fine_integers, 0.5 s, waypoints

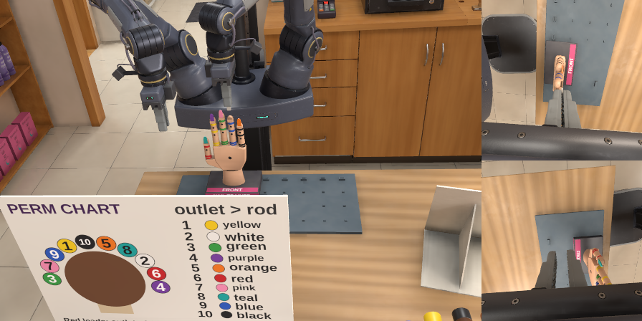R 488 -194 1092, 0 1 -100, -100 10 0, 14. L 418 -29 1105, 0 1 -100, 99 -11 0, 1. Camera 1580 64 1737, -81 -5 -58, 0 100 -9
48830,-19351,109163,-21067,23244,63,1421,41849,-2863,110522,-23313,-20956,-7,121

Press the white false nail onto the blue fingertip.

48758,-19268,109290,-21068,23246,64,1421,41831,-2862,110127,-23260,-21045,1,21
